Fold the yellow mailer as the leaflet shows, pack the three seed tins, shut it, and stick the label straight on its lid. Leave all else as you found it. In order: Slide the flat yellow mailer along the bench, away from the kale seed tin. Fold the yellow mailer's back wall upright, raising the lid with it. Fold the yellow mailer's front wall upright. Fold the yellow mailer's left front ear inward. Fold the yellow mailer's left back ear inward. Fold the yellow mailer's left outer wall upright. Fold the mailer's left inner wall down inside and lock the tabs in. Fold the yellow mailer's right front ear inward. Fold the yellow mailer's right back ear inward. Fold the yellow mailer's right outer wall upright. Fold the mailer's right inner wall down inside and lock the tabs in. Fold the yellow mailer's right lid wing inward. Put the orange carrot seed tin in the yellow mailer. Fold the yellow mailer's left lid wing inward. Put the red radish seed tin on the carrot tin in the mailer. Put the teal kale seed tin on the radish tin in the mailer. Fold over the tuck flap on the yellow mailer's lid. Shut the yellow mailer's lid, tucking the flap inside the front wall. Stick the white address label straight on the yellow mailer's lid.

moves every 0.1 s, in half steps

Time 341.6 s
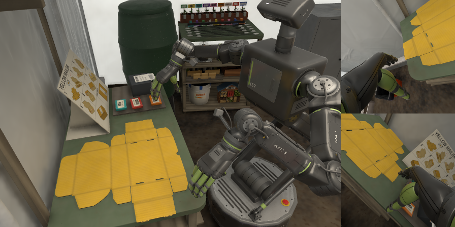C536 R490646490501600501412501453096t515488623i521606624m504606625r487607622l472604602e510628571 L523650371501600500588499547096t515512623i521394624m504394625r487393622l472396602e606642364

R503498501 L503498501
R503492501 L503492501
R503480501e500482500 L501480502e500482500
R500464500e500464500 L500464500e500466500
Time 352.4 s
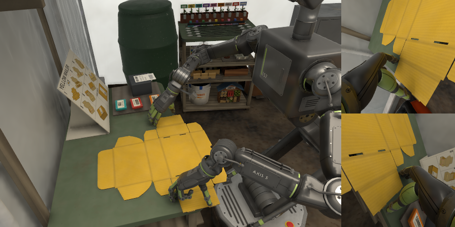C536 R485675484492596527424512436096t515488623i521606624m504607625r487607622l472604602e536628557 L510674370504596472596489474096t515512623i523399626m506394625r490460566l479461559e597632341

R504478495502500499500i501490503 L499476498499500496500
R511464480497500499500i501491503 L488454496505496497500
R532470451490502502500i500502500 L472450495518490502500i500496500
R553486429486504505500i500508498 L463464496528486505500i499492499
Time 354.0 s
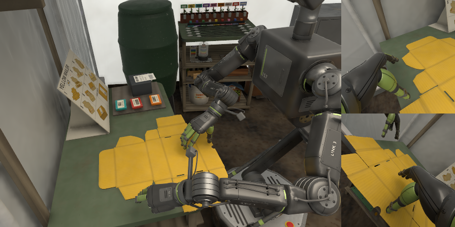C536 R521670431481598492419480446096t515488623i521604625m504607625r487607622l472604602e537649521 L483665367486587547599508514096t515512623i524396625m506394625r490460566l479461559e588639349

L471504496532482507500
R502498503 L471504496532482507500
L471506496532484507500
L471506496530484508500
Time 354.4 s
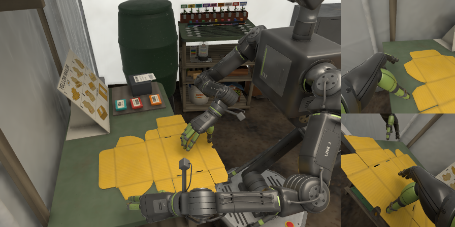C536 R521670431481598492418480446096t515488623i521604625m504607625r487607622l472604602e537649521 L475665366475573564596508528096t515512623i524396625m506394625r490460566l479461559e585642354

L472508498529482507500
L472506498531482506500
L472508498532484507500
L472508498530484508500
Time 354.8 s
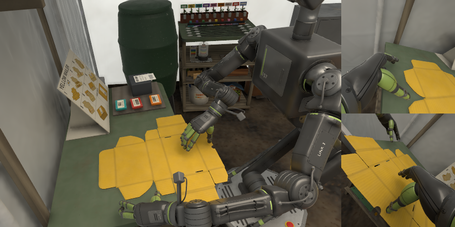C536 R521670431481598492418480446096t515488623i521604625m504607625r487607622l472604602e537649521 L468667365463554575591505542096t515512623i524396625m506394625r490460566l479461559e581646360

L473508499529484507500
L476508500528484505500
L482506503522488504500
L490504502514492503500
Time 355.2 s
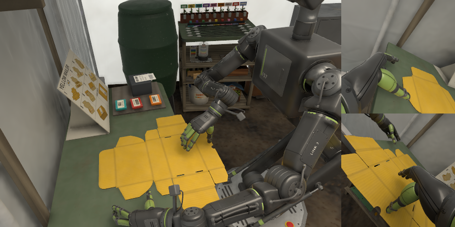C536 R521670431481598492418480446096t515488623i521604625m504607625r487607622l472604602e537649521 L462669365452536580586499552096t515512623i524396625m506394625r490460566l479461559e577648366

hold
hold
L501496502
hold
Rt501501500i501503499
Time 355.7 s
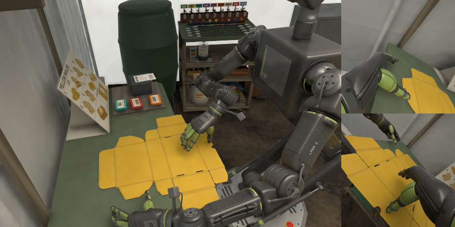C536 R521670431481598492418480446096t515488623i521604625m504607625r487607622l472604602e537649521 L462669365451534580585498553096t515512623i524396625m506394625r490460566l479461559e576648367

Rt523515503i501509496m500505499r500501500
Rt552545494i503525487m500517496r499510496l499503498
Rt557573475i504532478m500532489r498521491l496505496
Rt528587457i505528478m500533485r496525487l491512490
